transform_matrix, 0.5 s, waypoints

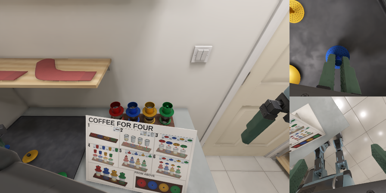R 300 -198 414, 0 0 -100, -14 -99 0, 110. L 229 766 69, -15 10 -98, 54 84 0, 11. Base. Head 15 40. Camera 136 22 619, 74 20 -64, 26 -97 0
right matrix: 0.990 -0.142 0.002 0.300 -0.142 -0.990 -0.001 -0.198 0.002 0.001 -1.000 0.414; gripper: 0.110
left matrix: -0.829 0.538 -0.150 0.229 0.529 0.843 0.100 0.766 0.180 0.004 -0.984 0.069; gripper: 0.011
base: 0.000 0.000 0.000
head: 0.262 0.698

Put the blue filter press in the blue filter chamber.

left matrix: -0.825 0.546 -0.147 0.233 0.538 0.838 0.093 0.754 0.174 -0.002 -0.985 0.072; gripper: 0.000
head: 0.259 0.698
